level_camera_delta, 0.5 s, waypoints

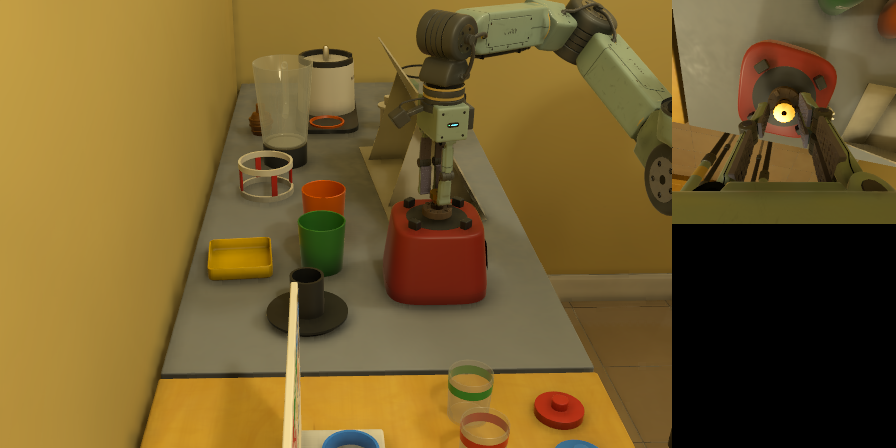R 163 529 1192, 0 100 0, -27 0 96, 37. Base. Camera 700, 0 45 90, 100 0 0

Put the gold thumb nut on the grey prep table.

R500500500500637500500 B500500500
